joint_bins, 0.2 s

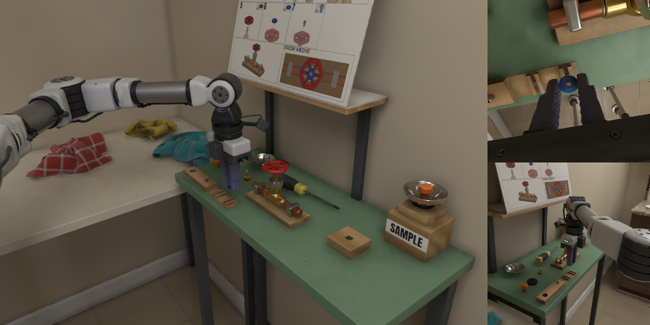R joints -44 91 87 105 88 91 133, 730 -76 55, 0 -2 -100, -24 -97 2, 21. Torso joints 624. Camera 161 -648 485, 66 62 -42, 67 -74 -4

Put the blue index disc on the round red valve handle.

140 139 118 116 117 137 126 0 128
